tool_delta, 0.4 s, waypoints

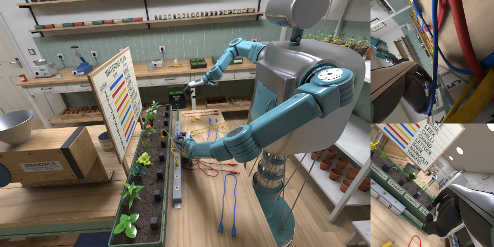R -1 476 1050, -36 93 -1, -93 -36 -3, 12, tips 17 28 106, 18 66 108, 6 44 74. L -91 592 781, -80 29 52, -53 7 -85, 0, tips 10 -38 104, 19 -58 108, 6 -46 62. Base. Camera 652, -4 54 84, 100 7 0

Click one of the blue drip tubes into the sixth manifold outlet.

R500501500500500500501t500499501i500500500m500500500 L496503499500500501501t510478485i505524483m500500500 B500500500
